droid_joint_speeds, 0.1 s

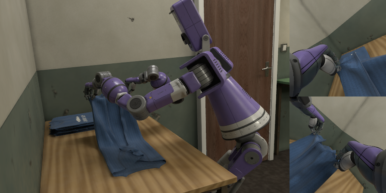R joints 75 13 -47 119 -6 -102 50, 563 -27 1052, 45 -4 -89, 89 -8 45, 0, tips 18 42 123, 21 58 126, 4 55 125, -13 50 121. L joints 86 27 -34 80 48 -57 3, 717 127 1056, 39 -18 -91, -82 39 -42, 0, tips 16 -43 122, 20 -58 125, 4 -57 125, -13 -53 122. Torso joints 426. Base. Camera -162 1341 1361, 40 -89 -21, -92 -39 -7

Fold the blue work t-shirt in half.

[-0.01, 0.02, 0.02, 0.01, 0.01, 0.01, 0.00, 1.00, 0.000, 0.000, 0.000, 0.000, 0.000, 0.000, 0.000, 0.000, 0.000, 0.000, 0.000, 0.000, 0.01, -0.02, -0.01, -0.01, -0.02, 0.00, 0.01, 1.00, 0.000, 0.000, 0.000, 0.000, 0.000, 0.000, 0.000, 0.000, 0.000, 0.000, 0.000, 0.000, 0.000, -0.028, 0.026, 0.00]
